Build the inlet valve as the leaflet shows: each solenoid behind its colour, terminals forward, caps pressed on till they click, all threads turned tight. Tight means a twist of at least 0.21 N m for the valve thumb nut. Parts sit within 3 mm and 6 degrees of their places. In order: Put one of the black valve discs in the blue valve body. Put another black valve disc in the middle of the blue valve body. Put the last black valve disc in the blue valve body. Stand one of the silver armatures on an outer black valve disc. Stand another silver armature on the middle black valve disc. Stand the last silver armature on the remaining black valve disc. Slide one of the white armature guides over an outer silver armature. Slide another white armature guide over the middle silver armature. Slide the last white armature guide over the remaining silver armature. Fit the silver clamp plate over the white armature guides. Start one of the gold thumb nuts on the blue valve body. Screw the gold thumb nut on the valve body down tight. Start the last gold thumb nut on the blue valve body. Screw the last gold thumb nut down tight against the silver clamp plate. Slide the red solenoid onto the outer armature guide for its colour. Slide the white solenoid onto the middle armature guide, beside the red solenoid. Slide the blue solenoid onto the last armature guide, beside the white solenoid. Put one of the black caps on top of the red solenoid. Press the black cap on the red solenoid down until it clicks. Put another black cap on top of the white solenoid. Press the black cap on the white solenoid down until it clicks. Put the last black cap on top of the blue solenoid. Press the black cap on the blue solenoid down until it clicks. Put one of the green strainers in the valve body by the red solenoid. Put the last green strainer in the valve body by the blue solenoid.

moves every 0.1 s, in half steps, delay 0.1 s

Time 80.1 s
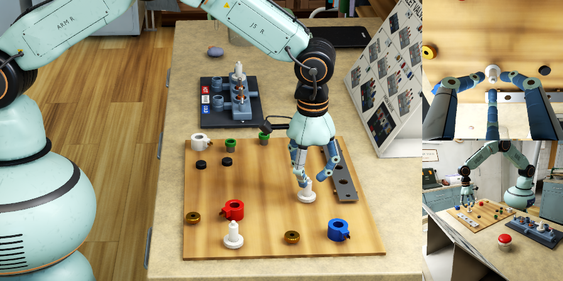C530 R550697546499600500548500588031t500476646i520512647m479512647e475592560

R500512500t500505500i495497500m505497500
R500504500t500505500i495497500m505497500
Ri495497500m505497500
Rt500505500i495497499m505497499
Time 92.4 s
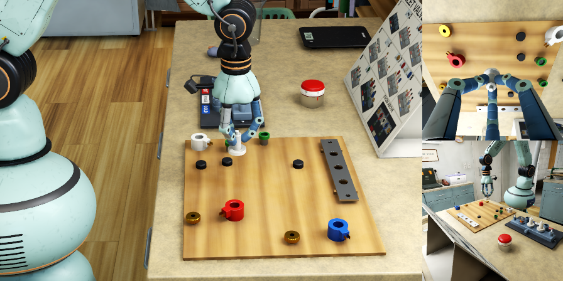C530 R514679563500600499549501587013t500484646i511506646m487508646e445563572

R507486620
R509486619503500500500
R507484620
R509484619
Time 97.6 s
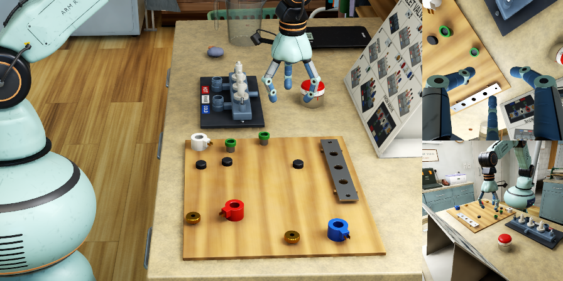C530 R548680607499600500589501545071t500456646i538522647m462522647e467587590

R571514398500546500500
R571514398501544499500
R568520404500536497500
R562528412499526499500
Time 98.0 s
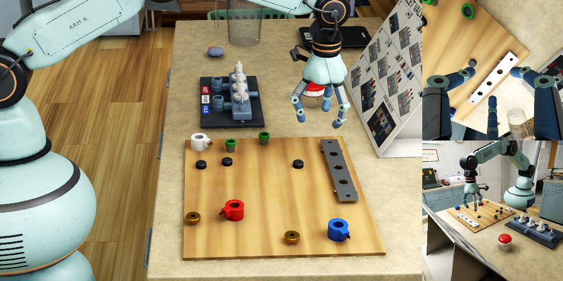C530 R563683585499600501599501513071t500456646i538522647m462522647e478598579

R545546435499514499500
R528560460499506499500
R514554483
R504540496
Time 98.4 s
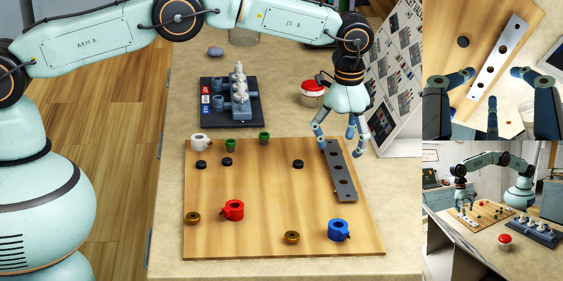C530 R572694572499600500600501503071t500456646i538522647m462522647e486615571

R500524500
hold
hold
hold
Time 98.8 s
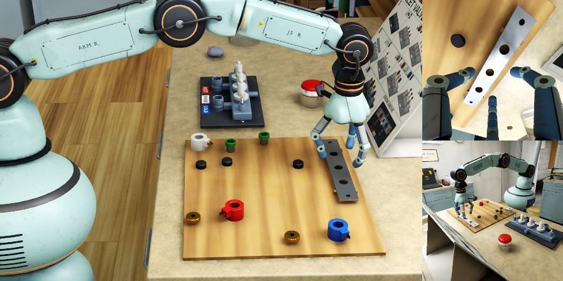C530 R572698572500600500600500503071t500456646i538522647m462522647e487618570

hold
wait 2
R503514500
R504526501500502500500
R504534501
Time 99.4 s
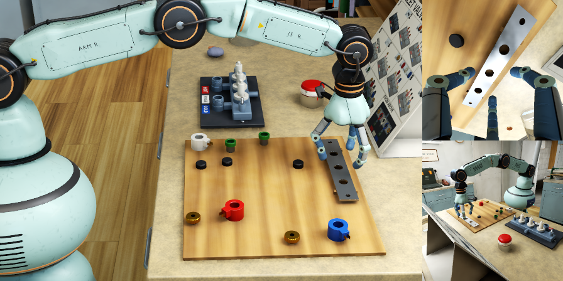C530 R573700572500600500600500503071t500456646i538522647m462522647e487619570

R501536501
R500528500
R499518499
R500510500
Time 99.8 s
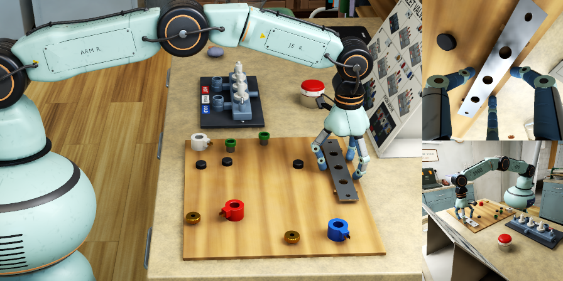C530 R573706572500600500600500502071t500456646i538522647m462522647e488623570

hold
hold
Rt500505500i496497500m504498500
hold
Rt500505500m504498500
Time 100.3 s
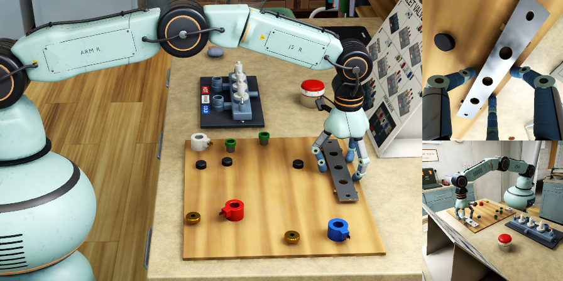C530 R573707572500600500600500502068t500459647i537521647m463521647e488623570

Rt500505500i496498500m504498500
Rt500505500i495498500m504498500
Rt500505500m504498500
Rt500499500i496498500m504498500
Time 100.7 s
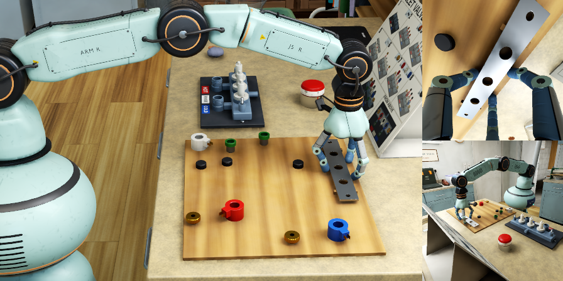C530 R573707572500600500600500502058t500464647i533519647m467519647e488623570

Ri496497500m504498500
Ri496497500m504497500
Ri496497500m504497500
Ri501500500m504497500
Ri501500500m505497500
hold
Rm505497500
Rm505496500
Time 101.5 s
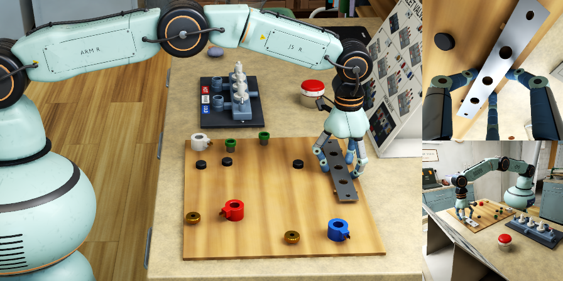C530 R573707572500600499600500502053t500462647i530517647m473516647e488623570

hold
Rm506496499
Rm506496499
Rm506496499
Rt500502500i498499500m502498499
Rt500506499i493496498m506495497
Rt500510497i489494496m510492495
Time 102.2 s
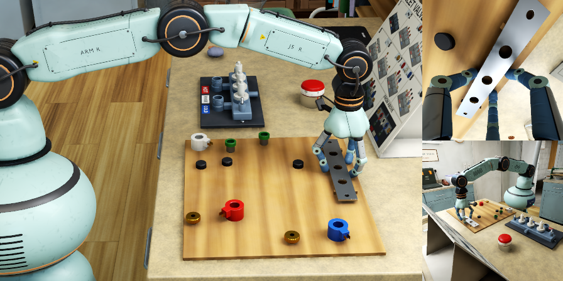C530 R573707572500600499600500502051t500461647i529517647m477515647e488623570

Rt500511497i488493495m513491494
Rt500511497i492494497m510491495
Ri496494498m508490496
Ri498494499m504490497
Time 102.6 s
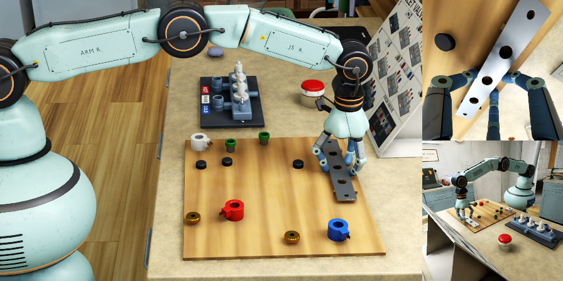C530 R573707572500600500600500502040t500463646i521515644m483514645e488624570

Ri498493499
R500498500
R500484500i498493499m503489498
R499468501
R493448510
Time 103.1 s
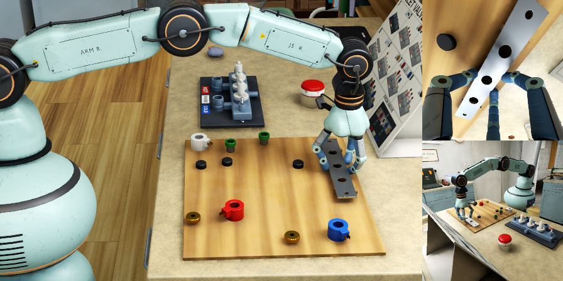C530 R573705572500600500600500502040t500462646i521514645m482513645e488623570

R486434523t500512497i499493499m503489497
R472436551
R458448574
R449460591i500493499m502489497
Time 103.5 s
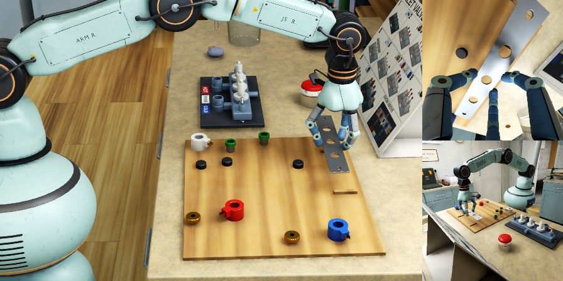C530 R568693580500600500600500502041t500462647i521513645m482512646e484611574

R445468598
R445474598501500501500
R445474598
R444474599
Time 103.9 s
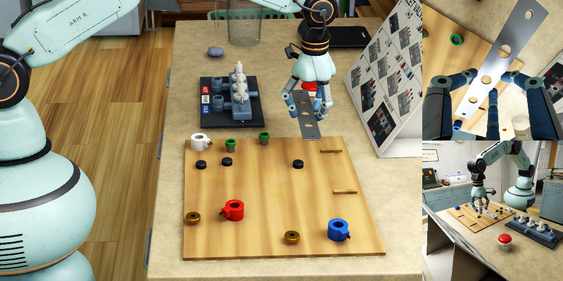C530 R556686602500600500600500502041t500461647i522513645m482512646e476597585

R444472599i501493498m502490497
R444472599
R445474598
R444474599
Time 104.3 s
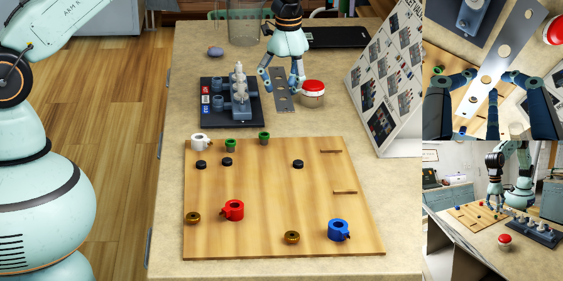C530 R544680623501600500600499502041t500461647i522512645m482512646e467589596

R442474601
R444472599
R445474598
R449484591
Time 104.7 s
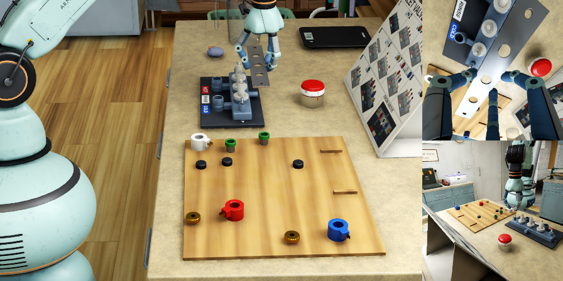C530 R531675645501600500600499502041t500461647i522512645m482512646e459586605

R456498578
R468522558
R482542535
R492544517i493497497m509494495
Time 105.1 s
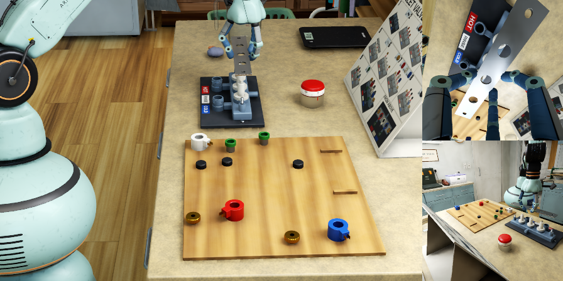C530 R523677661500600500600500502041t500461647i522512645m482512646e454587613

R497536506
R500520500
Ri496495498m505491496
hold
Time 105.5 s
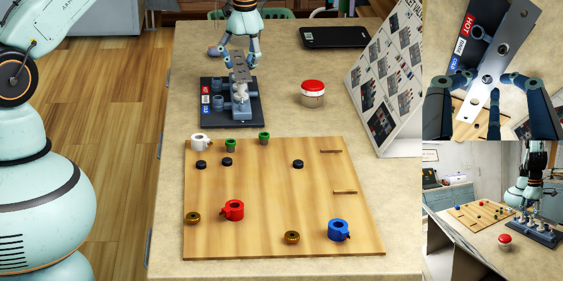C530 R522684662500600500600500502037t500462647i518512643m486514644e455590615

Ri498496499m504492497
hold
hold
R500502500t500506499i497499500m505495499
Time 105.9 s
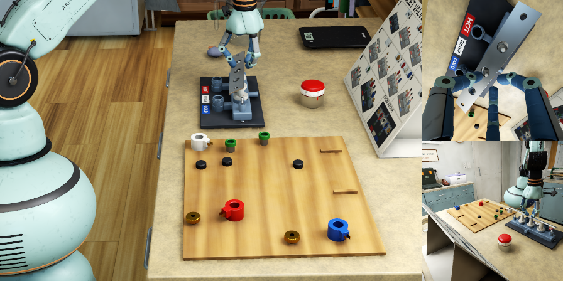C530 R522683662500600500600500502023t500472644i516508642m489507642e455590615

Rt500505500i496498500m505497500
Rt500499503i503502504m495502505
Rt500499503i503502504m496502505
Rt500500502i502502504m497502504
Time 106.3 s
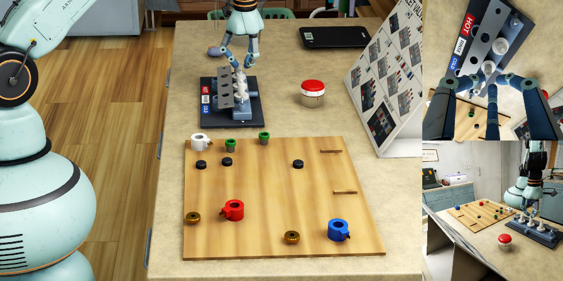C530 R522684662500600500600500502019t500475645i515508644m490506644e455590615

Rt500503501i499499502m502499502
Rt500505500i497498500m504498500
Rt500505500i496497500m504498500
Rt500505500i495497500m505497500
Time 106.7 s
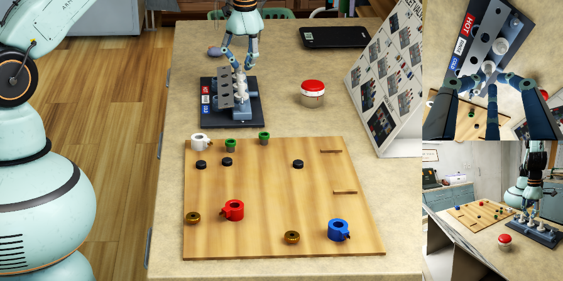C530 R522684662500600500600500502017t500478647i515508647m490506647e455590615

Rt500505500m504498500
Rt500505500i495498500m505497500
Rt500505500i495497500
Rt500505500i495497500
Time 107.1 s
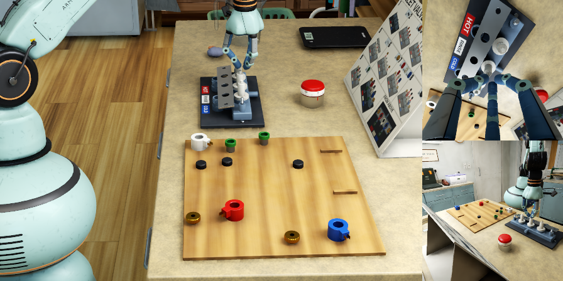C530 R522684662500600500600500502006t500484646i510506647m495503647e455590615

Rt500505500i495497499
Rt500501500i499500499m497502499
R500486500t500488500i513508499m484510499
R497466500t500478500i523514499m475516499
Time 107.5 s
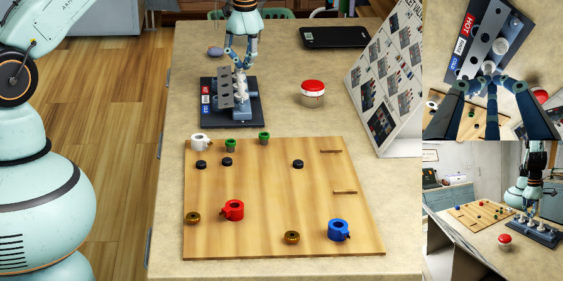C530 R522684662500600500600500502002t500488647i508504647m494503647e455590615

R489456500t500473500i527516500m472517500
R476458499t500480500
R453476499
R432498497
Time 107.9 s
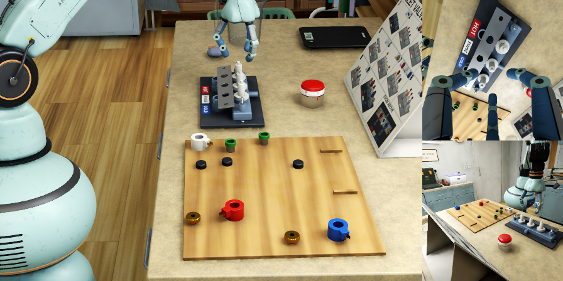C530 R518675662500600500600500502062t500461647i534520647m466520647e452586613

R425510499
R431516499
R453534499
R476556499
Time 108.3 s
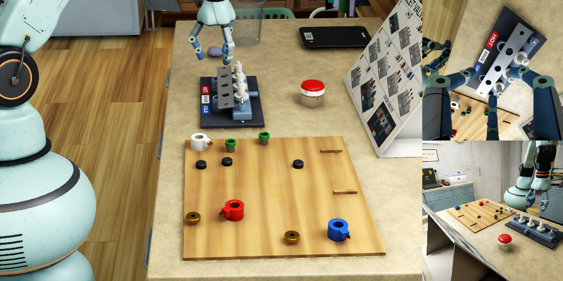C530 R503678661501600500600499502067t500458647i536521647m464521647e442577612

R492558500
R499546501
R499528501
R500510500
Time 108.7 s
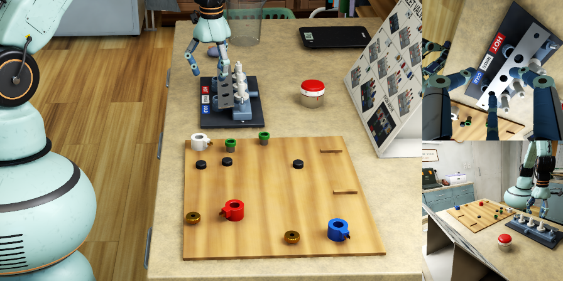C530 R501689661500600500600500502067t500458647i536521647m464521647e443579614

hold
hold
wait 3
R497510500
R497518500
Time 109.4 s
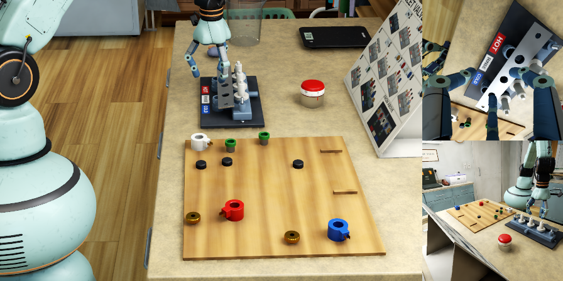C530 R501689661500600500600500502067t500458647i536521647m464521647e444580615

R499522501500502500500
R500522500
R500518500
R500514500
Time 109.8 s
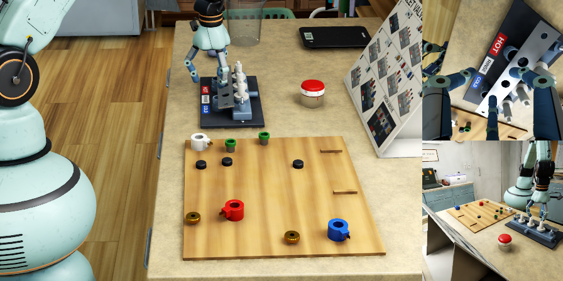C530 R501694661500600500600500501067t500458647i536521647m464521647e445582616

R500512500
R500510500
R497508500
R494508500
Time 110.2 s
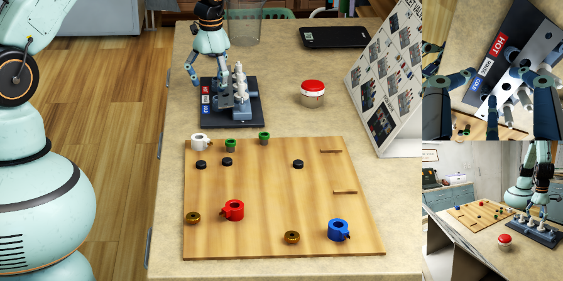C530 R501696661501600500600499501067t500458647i536521647m464521646e445583616

R493508499
R490510499
R487508499
R486508500i501499500m499498501
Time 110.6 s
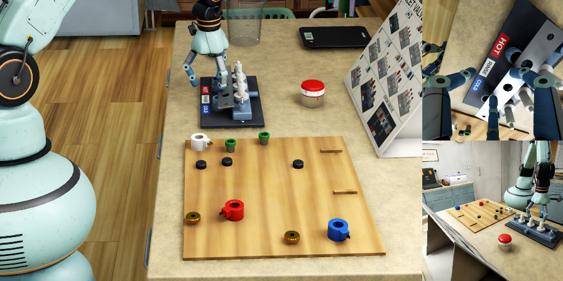C530 R500696661501600500600499501068t500458647i536522646m464523646e445582616

R486506500
R486506500i501498500m499497501
R489504500
R492498500i500500501m500499500
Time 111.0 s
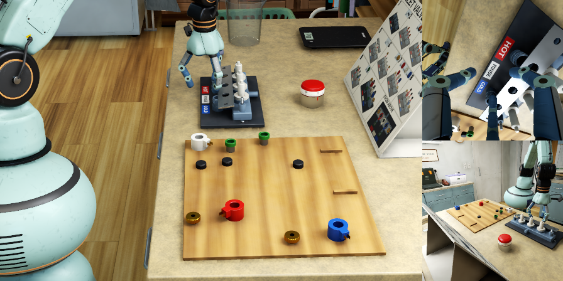C530 R497697661501600500600499501068t500458647i536521646m463521647e443581616

R494494500i500501500m501501500
R500490500
R508486500
R517484500
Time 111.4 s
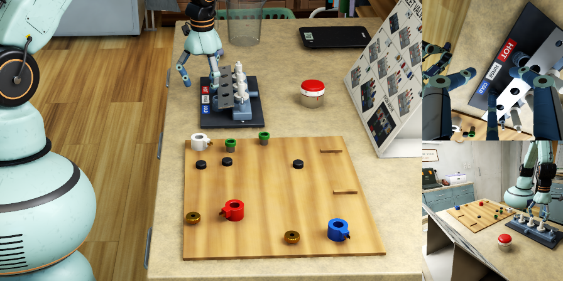C530 R496696661500600500600500501067t500458647i537521647m464521647e442580616

R531486500
R541488499
R541490499
R531494500
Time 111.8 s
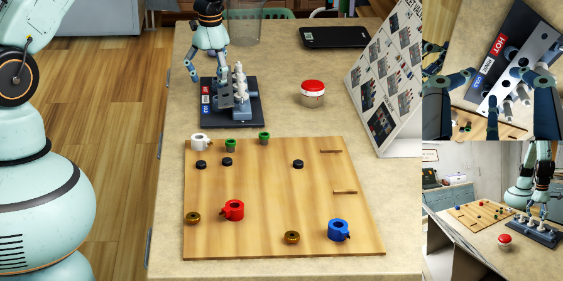C530 R502693661500600500600500501068t500458647i537521647m464521647e445582615

R517498500
hold
hold
hold
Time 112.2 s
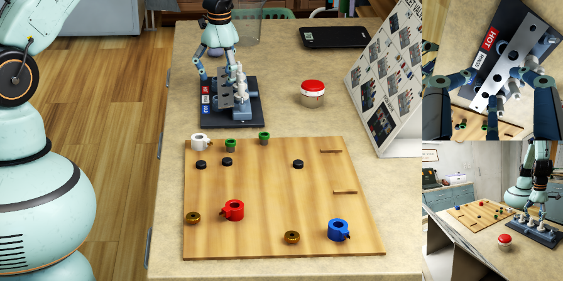C530 R506692661500600500600500501068t500458647i537521647m464521647e447583615

hold
R500484500t500488500i510506500m490506500
R500466500500498500500t500479500i518510500m482510500
R500458500500494500500
R500460500500486500500m489506499
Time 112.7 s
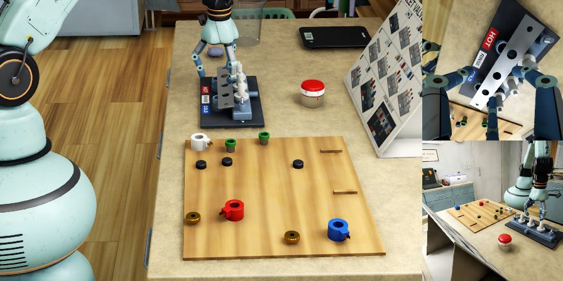C530 R506688661500600500600500502085t500449647i544525647m457525647e446582614

R501472501500464500500
R500486500499442501500
R500494500500430500500t500499500
R500494500500430500500
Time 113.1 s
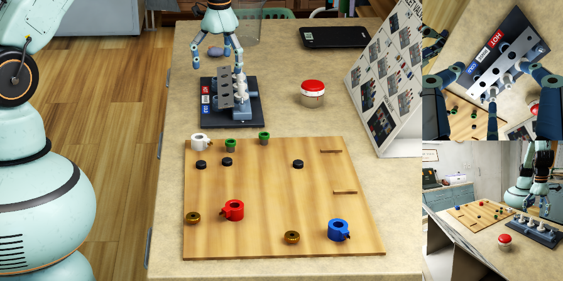C530 R506682661500600500596500528108t500438647i554531647m446531647e445580613

R499494499500430500500
R500496500500432500500
R501496499499432499500
R501494499499434499500
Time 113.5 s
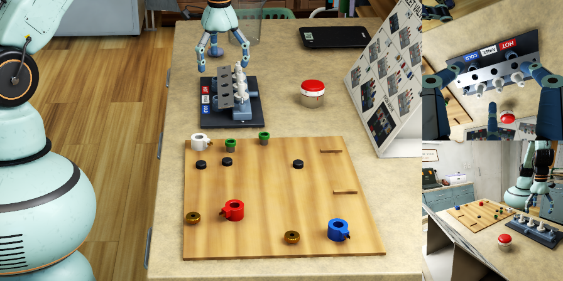C530 R506681661500600500568500573109t500437647i554531647m446531646e445579613

R500496497500432500500
R501498496500432500500
R503498494500432500500
R503500494500432500500
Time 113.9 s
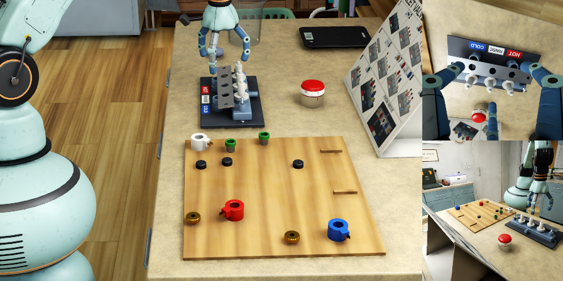C530 R506680660500600500523500597109t500437647i554531647m446531646e445579612

R501500496500432500500
R503500497499434499500
R504500496499432499500
R503502494500432500500
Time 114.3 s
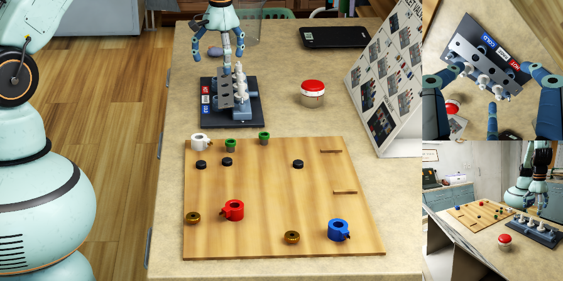C530 R507680659500600500472500596109t500437647i554531647m446531646e445579612

R503500494500434500500
R503500494500432500500
R501500496500432500500
R501500496500432500500
